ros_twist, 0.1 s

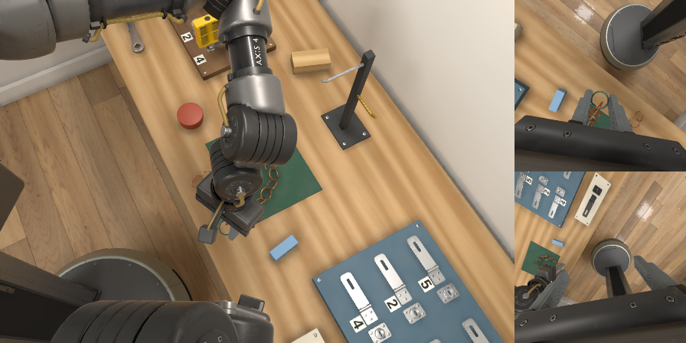R 454 46 1192, 0 0 -100, 0 -100 0, 110. L 354 264 916, -7 -19 -98, -94 35 0, 28. Camera 476 60 1740, -11 37 -92, 96 29 0

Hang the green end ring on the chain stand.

right_twist: {linear: {x: -0.001, y: -0.005, z: 0.080}, angular: {x: 0.00, y: 0.00, z: 0.00}}
right_gripper: {position: 0.110}
left_twist: {linear: {x: 0.003, y: 0.001, z: 0.078}, angular: {x: 0.00, y: 0.00, z: 0.00}}
left_gripper: {position: 0.001}
